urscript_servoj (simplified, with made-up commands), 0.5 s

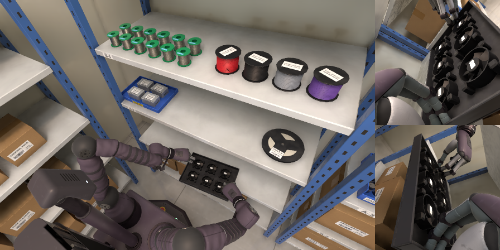R joints 14 -3 -33 138 -123 -54 2, 447 -338 621, 56 8 -83, 22 95 24, 1, tips 14 33 139, 23 46 139, 6 52 140, -9 37 58, -23 36 52. L joints -51 15 -20 139 -23 -15 -22, 489 -36 620, 40 -8 -91, -34 91 -23, 0, tips 15 -36 139, 24 -48 140, 7 -53 140, -9 -37 57, -23 -35 52. Torso joints 136. Camera 13 -450 1726, 50 40 -77, 52 -85 -10
right: servoj([0.2507, -0.0521, -0.5676, 2.4136, -2.1414, -0.9488, 0.0399])
right: rq_move(253)
right: set_thumb([0.014, 0.033, 0.139])
right: set_index([0.023, 0.046, 0.139])
right: set_middle([0.006, 0.052, 0.140])
right: set_ring([-0.009, 0.037, 0.058])
right: set_little([-0.023, 0.036, 0.052])
left: servoj([-0.8973, 0.2545, -0.3454, 2.4314, -0.4017, -0.2570, -0.3850])
left: rq_move(255)
left: set_thumb([0.015, -0.036, 0.139])
left: set_index([0.024, -0.048, 0.140])
left: set_middle([0.007, -0.053, 0.140])
left: set_ring([-0.009, -0.037, 0.057])
left: set_little([-0.023, -0.035, 0.052])
set_torso([0.136])

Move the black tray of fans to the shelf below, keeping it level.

right: servoj([0.1423, 0.2448, -0.4410, 2.1830, -1.8563, -0.8630, 0.0380])
right: rq_move(255)
right: set_thumb([0.017, 0.050, 0.134])
right: set_middle([0.006, 0.040, 0.133])
left: servoj([-0.3924, 0.4773, -0.1260, 2.1313, -1.0821, -0.3118, 0.0395])
left: set_thumb([0.018, -0.054, 0.133])
left: set_index([0.023, -0.044, 0.138])
left: set_middle([0.006, -0.041, 0.133])
